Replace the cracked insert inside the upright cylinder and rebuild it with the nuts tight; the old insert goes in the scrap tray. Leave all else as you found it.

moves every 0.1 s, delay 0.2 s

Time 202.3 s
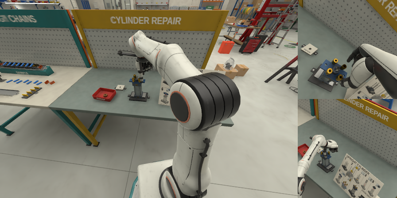C543 R487597417501600500511500599052t513515676i522615678m508562605r486557593l470555584e525534285

R459498505t521513502
R466500500t508508500
R475500482t515510501
R488499467t514516500
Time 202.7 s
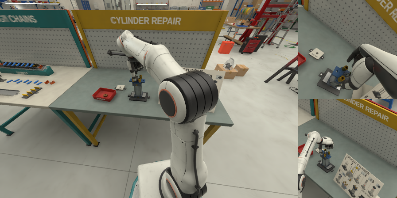C543 R472597418502600501510499599059t510508676i522615678m508562605r486557593l470555584e520536291

R511498472t500503500
R529498486t496498500
R537500495
R542500494i497492500
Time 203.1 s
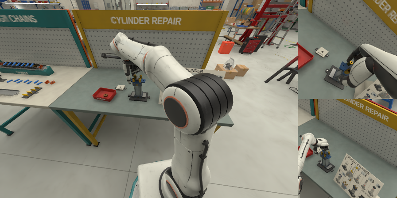C543 R470596408501600502511498599047t526521676i524618678m508562605r486557593l470555584e522534284

R538498493i498491500
R533499498t499499500i499498500
R528500516i497491500
R512499532i499491500
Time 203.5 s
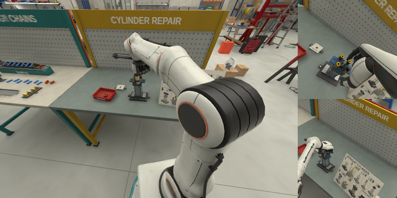C543 R485596407500600502510498599053t522519677i524624678m508562605r486557593l470555584e528532277

R490500527i500499500
R474500512i500501500
R466498504
R461499503t513504501
